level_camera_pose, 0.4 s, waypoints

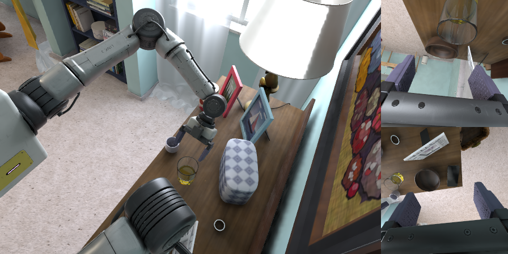R -10 507 114, 0 100 0, -50 0 -87, 94. L 64 711 471, -41 78 -48, 81 6 -59, 94. Camera 1707, 7 78 62, 100 -9 0
R498627278500600500450500413094 L516678368459578452581506441094

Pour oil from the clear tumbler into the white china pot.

L517684368463574444587506451094
